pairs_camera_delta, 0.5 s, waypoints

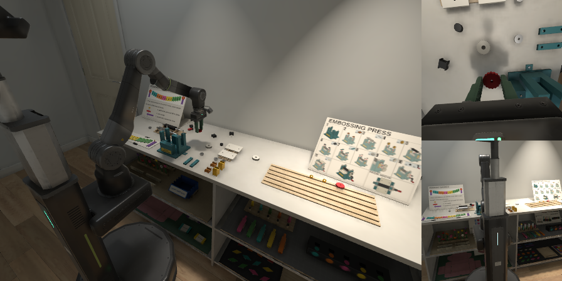R -74 -70 1217, -1 87 48, -52 41 -75, 37. Base. Camera 654, 1 -87 -49

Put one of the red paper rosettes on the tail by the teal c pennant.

position x=-181 y=-50 z=+81 rotation rx=+0.1 ry=-0.2 rz=+0.3 grip=-37
